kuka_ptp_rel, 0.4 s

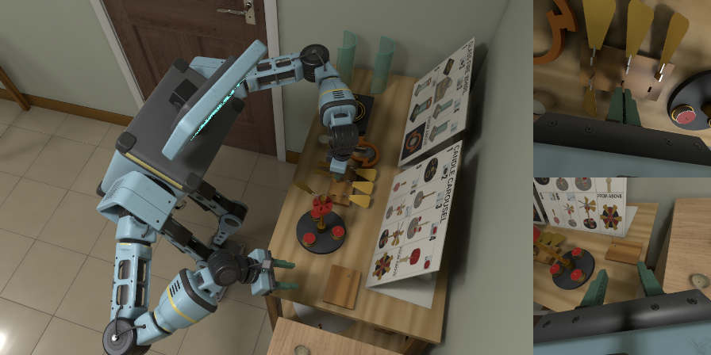R joints 77 68 -32 133 -116 63 28, 524 -249 154, 70 40 -60, 50 -87 0, 49. L joints 130 36 -97 98 -83 87 -115, 532 172 62, -3 0 -100, 8 -100 0, 2. Torso joints 319. Base. Camera 706 -661 1311, -26 49 -83, 92 37 -7

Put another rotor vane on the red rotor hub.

R: PTP_REL {A1 -0.08, A2 -0.06, A3 0.06, A4 -0.04, A5 -0.02, A6 0.03, A7 -0.05}
L: PTP_REL {A1 8.12, A2 -6.72, A3 2.83, A4 -3.24, A5 7.63, A6 5.50, A7 14.33}
L: GRIP(0.0)
